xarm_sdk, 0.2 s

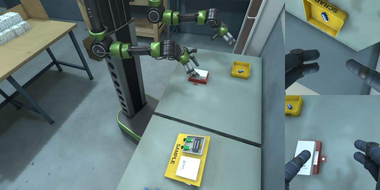R 455 50 155, 60 27 -75, 40 -92 -1, 75, tips 0 -47 145, 12 45 146, -12 45 146. L 522 405 149, 76 6 -64, -39 83 -39, 40, tips 0 29 129, 12 -28 131, -12 -28 130. Base. Camera 749 -653 781, -50 45 -74, 75 65 -11
right.set_servo_cartesian([455.1, 50.4, 154.7, -179.1, -41.5, 22.9])
right.set_gripper_position(505)
right.move_thumb(0.0, -47.1, 145.1)
right.move_index(11.5, 45.3, 146.3)
right.move_middle(-11.5, 44.6, 146.0)
left.set_servo_cartesian([521.9, 405.1, 148.8, -148.9, 41.5, -133.0])
left.set_gripper_position(269)
left.move_thumb(0.0, 29.3, 129.2)
left.move_index(11.5, -27.7, 130.8)
left.move_middle(-11.5, -27.6, 130.2)
base.move(0.0, 0.0, 0.0)

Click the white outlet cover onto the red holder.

right.set_servo_cartesian([460.6, 29.9, 154.3, -179.8, -47.6, 24.1])
right.move_thumb(0.0, -46.8, 145.1)
right.move_middle(-11.5, 44.3, 146.0)
left.set_servo_cartesian([522.2, 405.4, 148.5, -148.9, 41.5, -133.0])
left.move_thumb(0.0, 29.3, 129.1)
left.move_index(11.5, -27.8, 130.7)
left.move_middle(-11.5, -27.7, 130.2)
base.move(-0.1, 0.0, 0.0)
